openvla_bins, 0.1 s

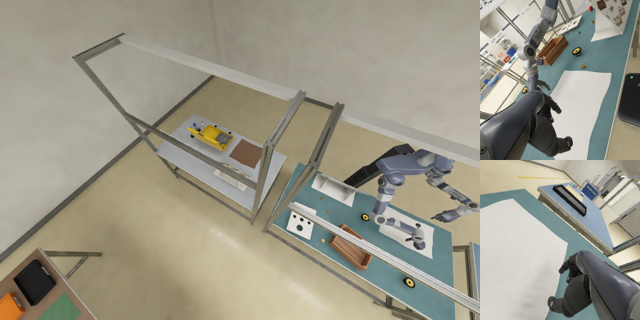R 1507 728 1408, 3 51 86, 84 45 -30, 32, tips 15 14 124, 15 79 125, 6 44 74, -10 40 66, -21 39 60. L 1699 495 1393, 3 52 85, 93 -34 17, 32, tips 15 -14 124, 15 -79 126, 6 -43 74, -10 -40 66, -22 -39 60. Base. Camera 2501, -3 -52 -86

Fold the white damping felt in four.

128 128 128 128 128 128 84 128 128 128 128 128 128 128 128 128 128 128 128 128 128 128 124 129 133 128 135 140 85 128 128 128 128 128 128 128 128 128 128 128 128 128 128 128 128 128 128
